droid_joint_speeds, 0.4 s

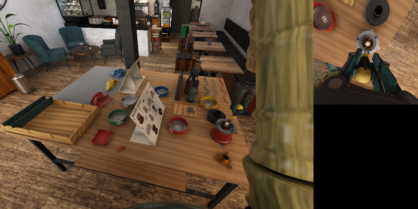R joints 141 11 -44 108 32 -39 134, 562 -643 299, 0 0 -100, -35 -94 0, 31. Torso joints 760. Base. Head -16 40. Camera 133 -24 818, 74 -21 -64, -27 -96 0

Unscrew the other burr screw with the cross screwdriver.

[-0.02, 0.02, 0.02, 0.00, 0.02, 0.03, 0.01, 1.00, 0.000, 0.000, 0.000, 0.000, 0.00, 0.00]
